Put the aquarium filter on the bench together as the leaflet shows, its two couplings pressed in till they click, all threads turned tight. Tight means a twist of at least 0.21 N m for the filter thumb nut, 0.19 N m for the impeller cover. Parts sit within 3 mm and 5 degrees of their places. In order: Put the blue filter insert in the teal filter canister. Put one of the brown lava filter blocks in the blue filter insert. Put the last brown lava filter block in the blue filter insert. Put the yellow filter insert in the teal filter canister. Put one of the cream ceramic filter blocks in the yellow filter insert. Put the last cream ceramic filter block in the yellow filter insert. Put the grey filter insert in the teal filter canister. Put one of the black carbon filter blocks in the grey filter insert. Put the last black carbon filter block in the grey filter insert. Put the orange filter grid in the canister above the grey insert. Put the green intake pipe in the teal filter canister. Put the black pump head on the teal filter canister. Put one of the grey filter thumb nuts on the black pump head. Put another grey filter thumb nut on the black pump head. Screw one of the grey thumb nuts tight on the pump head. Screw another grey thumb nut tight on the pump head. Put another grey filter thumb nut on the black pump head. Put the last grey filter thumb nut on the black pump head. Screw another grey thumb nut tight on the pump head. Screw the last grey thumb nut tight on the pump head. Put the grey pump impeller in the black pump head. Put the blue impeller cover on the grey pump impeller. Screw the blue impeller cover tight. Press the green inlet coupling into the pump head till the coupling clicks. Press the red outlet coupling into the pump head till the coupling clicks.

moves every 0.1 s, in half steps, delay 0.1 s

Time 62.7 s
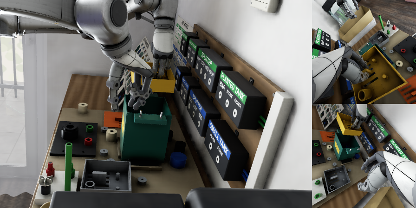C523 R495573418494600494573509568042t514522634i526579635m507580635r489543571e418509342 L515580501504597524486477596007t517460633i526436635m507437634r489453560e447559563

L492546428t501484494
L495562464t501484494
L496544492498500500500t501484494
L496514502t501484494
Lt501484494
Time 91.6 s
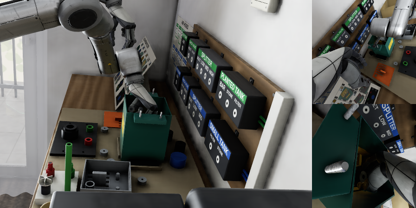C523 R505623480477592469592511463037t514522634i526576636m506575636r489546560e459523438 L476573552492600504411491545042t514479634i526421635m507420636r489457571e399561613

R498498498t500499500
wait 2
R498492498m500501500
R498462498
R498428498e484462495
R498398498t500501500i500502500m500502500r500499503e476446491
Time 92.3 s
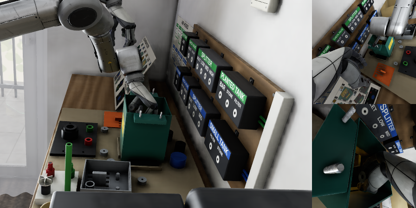C523 R505619480477592469592510463041t514521634i526578636m506578636r489546560e458521437 L476573552492600504411491545042t514479634i526421635m507420636r489457571e399561613

R496378496500498500500r500499506e473440483
R492384490502488498500i499501500r500499506e473440465
R487404478504474498500r500499506e474442445
R481442463506456496500r500499505
R476480451510444496500r500499504
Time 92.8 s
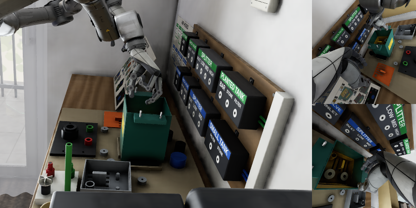C523 R504591478482593468596510472042t514522634i526580636m506580636r489545567e450503428 L476573552492600504411491545042t514479634i526421635m507420636r489457571e399561613

R472500445512438498500
R472506445512436500500
R470508447514434500500e488514364
R470508447514434502500e482524363
R472506445514436504500e478534365
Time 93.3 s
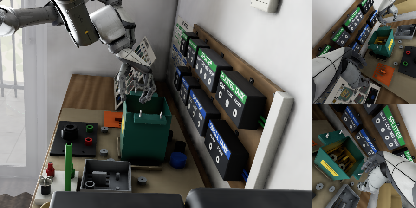C523 R498589465502596473595507531042t514522634i525579636m506580636r489544571e447499393 L476573552492600504411491545042t514479634i526421635m507420636r489457571e399561613

R474508443514436506500e470538375
R474508443514434508500e461532393
R474508443512436510500e459520417
R478506447510440510500
R479506453510442510500e476522449
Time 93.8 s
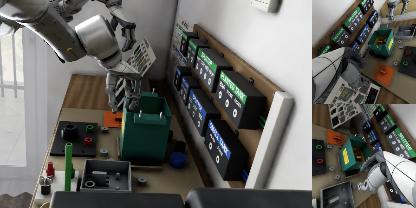C523 R491591451509599488559505581042t514522634i525579636m506580636r489544571e437506362 L476573552492600504411491545042t514479634i526421635m507420636r489457571e399561613

R481506453510442510500e492558442
R482508451508440512500e504576444
R479524453506442512500
R479544459504446512500
R485568474502462510500
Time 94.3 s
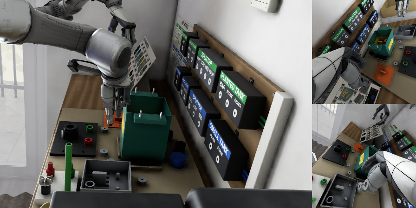C523 R486594439505600499506501600042t514522634i525579636m506580636r489544571e434519347 L476573551492600504411491545042t514479634i526421635m507420636r489457571e399561613

R492588490e534544509
R496598496e532536513
R496598500e532536515
R496586500500500500500e528534513
R498572498
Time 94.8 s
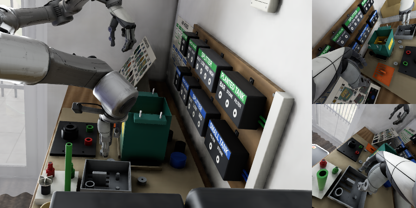C523 R484618435500600500490500599042t514522634i525579636m506580636r489544571e441531348 L476573552492600504411491545042t514479634i526421635m507420636r489457571e399561613

R498546498
hold
R496500500
hold
hold
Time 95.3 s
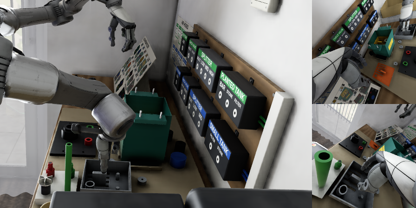C523 R484628435500600500489500599042t514522634i525579636m506580636r489544571e444535349 L476573552492600504411491545042t514479634i526421635m507420636r489457571e399561613

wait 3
R498498500
hold
hold
R498520500t500501501i500497500m501497500
R496540502t501504501i500494500m501494500
R496546500i500494500m500494500
R496540500t501506500i500495500m500495500e516520511
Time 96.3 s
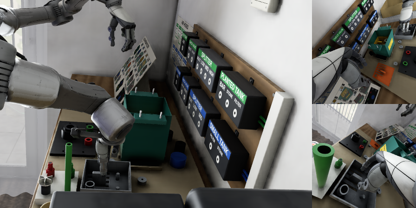C523 R484633435500600500490500599037t514523634i525576636m507577636r489544571e445538350 L476573552492600504411491545042t514479634i526421635m507420636r489457571e399561613

R496524500t500504499i500498499m500498499e512510510
Rt501509498i500496499m500495498r500500499
Rt500501500i500499500m500499500r500499500
Rt500505499i500497500m500497500r500500499
Rt500498501i500500501m500500501r500500501
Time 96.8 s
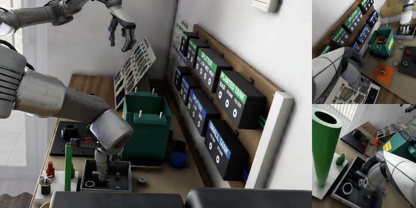C523 R484638436500600500490500599023t515531634i525570635m507571635r489543571e447540351 L476573552492600504411491545042t514479634i526421635m507420636r489457571e399561613

Rt500502500i500497500m500496500
Rt500502501i500495500m500495500
Rt501504500i500494500m500495500
Rt501504500i500495500m500495500
Rt501504500i500495500m500495500
Rt501504500i500494500m500495500
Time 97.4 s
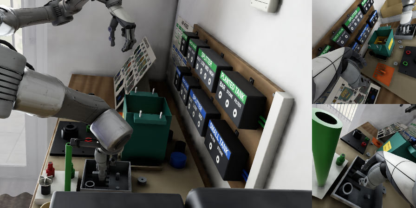C523 R484639436500600500490500599012t516535634i525564636m507564635r489544571e447540351 L476573552492600504411491545042t514479634i526421635m507420636r489457571e399561613

Rt500501500i500499500m500499500
Rt501508497i499497498m499497498r500500499
Rt502516494i498494496m499494496r500500497
R498494498t502520492i498491496m499491495
R498464500t502518494r500500497
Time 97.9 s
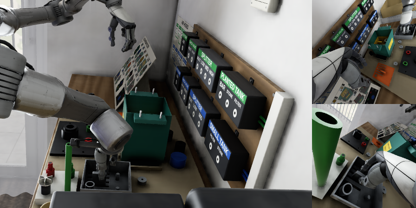C523 R484639436500600500490500599008t516537634i525561635m506561635r489544570e447540351 L476573552492600504411491545042t514479634i526421635m507420636r489457571e399561613

R498430500t501517494i499490497r500500497
R498408500t501517494r500500497e478460491
R498400500t501518494r500501497e476458491
R498398500t501518494r500501497e476464491
R498398500t501518494r500501497e478466495
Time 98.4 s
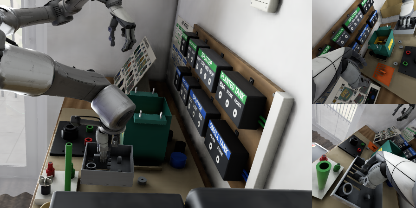C523 R484620435501600500490500599007t517538634i526561635m506561635r489544565e441532348 L476573552492600504411491545042t514479634i526421635m507420636r489457571e399561613

R500398502t501518493r500501497e480466497
R500396502500504502500t501518493e482466499
R504398510500518502500t501518493r500501498e482460505
R511404520500534500500t501518494r500501499e480456507
R517426531500550500500t501518494e484452515
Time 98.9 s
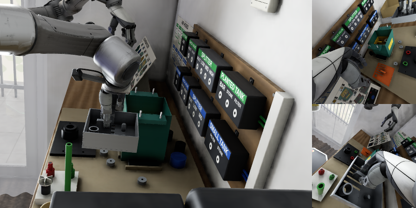C523 R484593436500600500496500600007t517538634i526561635m506561635r489546561e434521346 L476573551492600504411491545042t514479634i526421635m507420636r489457571e399561613

R521450535500562500500t501518494e487446526
R521470539498566500500t501518493
R521482539500568498500t501518493
R521492539500568496500t501518493
R519496541500568498500t501518494
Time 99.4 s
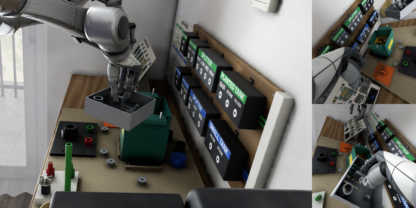C523 R490581446499600499550501586007t517538634i526561635m506561635r489546560e430507354 L476573552492600504411491545042t514479634i526421635m507420636r489457571e399561613

R519496541500568498500t501518494
R521498539500568498500t501518494
R521498539500568496500t501518493
R521498539500568496500t501518493e535478587
R521496539500566498500t500518493e531474601
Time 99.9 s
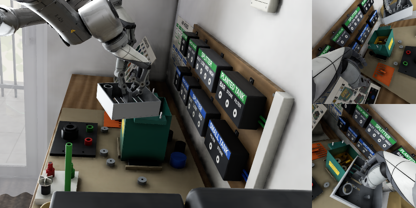C523 R496580457499600500592501538007t517538634i526561635m506561635r489546560e437499370 L476573552492600504411491545042t514479634i526421635m507420636r489457571e399561613

R521496539498568500500t500518494e529476609
R521498539498568500500t500518494e526480617
R521498539498568498500t500518494e522486621
R523498539498568498500t500518493m500492496e518496621
R523498537498568500500t500518493e516508621
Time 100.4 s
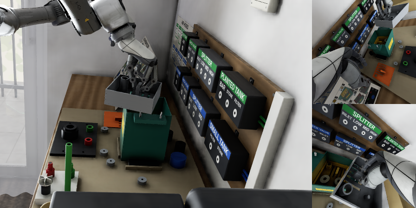C523 R503579468500600501597501475007t516538634i526561635m506561635r489546560e443493398 L476573552492600504411491545042t514479634i526421635m507420636r489457571e399561613

R521498537498568500500t500518493i497490496e516518619
R521498537498568500500t500518494e516528615
R521498537498568500500t500518494e516540613
R521502539498568500500t500518493e519554611
R521514539498568500500t500518493e521570609
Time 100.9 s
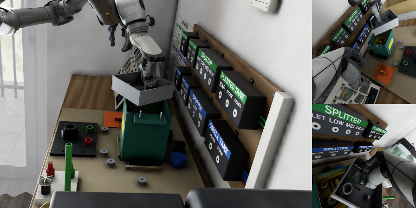C523 R510579478500600501562501421007t516538634i525561635m507561635r489546560e446497428 L476573552492600504411491545042t514479634i526421635m507420636r489457571e399561613

R519528537498564500500t500518493
R513550528500550500500t500518494
R507564516500532500500t500518494
R502544504500516500500t500518494
Rt500518494
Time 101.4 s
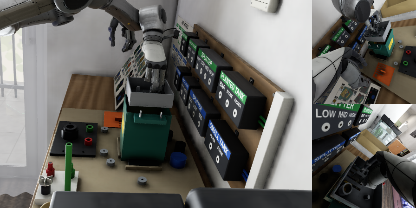C523 R515589487500600500515500401007t516538634i525561635m507561635r489546560e451516450 L476573552492600504411491545042t514479634i526421635m507420636r489457571e399561613

Rt500518494
Rt500518493i499491496
R498498498t499518493
Rt499518494
Rt499518494
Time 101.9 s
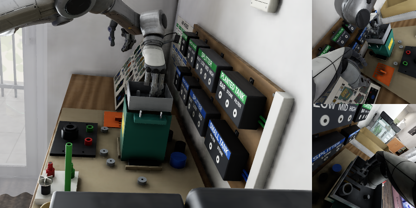C523 R514591488500600500513500401007t517538634i526561635m507561635r489546560e452518450 L476573552492600504411491545042t514479634i526421635m507420636r489457571e399561613

R498498496t499518494
Rt499518494i498491497
R496498496t499518494
Rt499518494
Rt499518493
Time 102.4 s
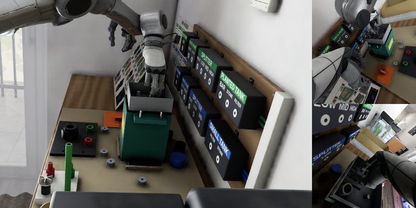C523 R515591487500600500513500401007t516538634i526561635m507561635r489546560e452518450 L476573552492600504411491545042t514479634i526421635m507420636r489457571e399561613

R496494494504500498500t499518493
R494490490514500494500t499518493
R494490488516500495500t499518494
R494500492t499518494
R494508494t499518494
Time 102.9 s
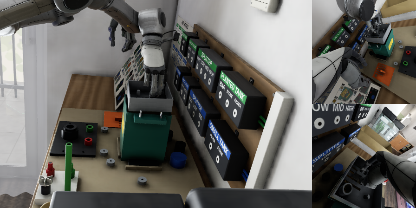C523 R514591487503600507513507401007t517538634i526561635m507561635r489546560e452513445 L476573552492600504411491545042t514479634i526421635m507420636r489457571e399561613

R494506494t499518494m500492497
R494508492t499518493e500502502
R494516492t499518493
R498524498496500504500t499518493
R504532504490500510500t499518493
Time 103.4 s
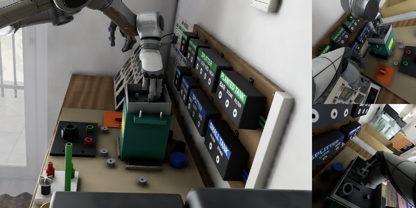C523 R513594486503600508513508401007t516538634i526561635m508561635r489546560e452513444 L476573552492600504411491545042t514479634i526421635m507420636r489457571e399561613

R506540504488500508500t499519493
R502544502492498502500t499518493
R498542498496498498500t499518493
R496538496498500496500t499518493
R500528496500500496500t499518494
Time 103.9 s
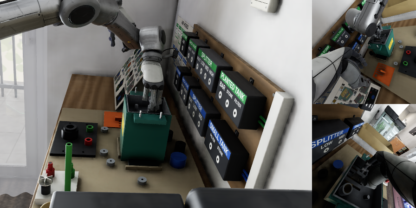C523 R515605486498600500514500401007t516538634i526561635m508561635r489546560e455524450 L476573552492600504411491545042t514479634i526421635m507420636r489457571e399561613

R502520496t499518494
R502512494t499519494
R500506494t499519494
R500502496t499519493i498492497
Rt499519493
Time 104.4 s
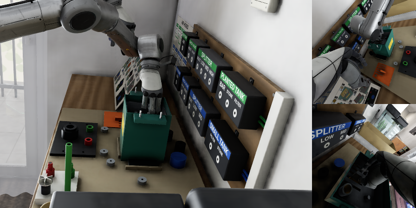C523 R515611486500600500514500401007t516537634i526560635m508560635r489546560e456527450 L476573552492600504411491545042t514479634i526421635m507420636r489457571e399561613

R500498496t499519493
Rt499519493
Rt499519493
Rt499510497i499496498m499497498 Lt500503500i500496500m500497500
Rt500500501i500499500m500499500 Lt499506500i500494500m500494500
Rt500499500i500501500m500501500 Lt499505500
hold
Rt500500499i500501500m500501500
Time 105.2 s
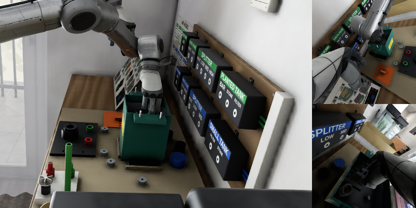C523 R515611486500600500514500401010t516535635i525561635m508561635r489546560e456527450 L476573552492600504411491545052t513483634i526415635m507415636r489457571e399561613

Ri500502500m500502500
Rt500497499i500506500m500505500
Rt499495500i500507500m500508500r500498505
Rr500499506
Rt500499500r500499506
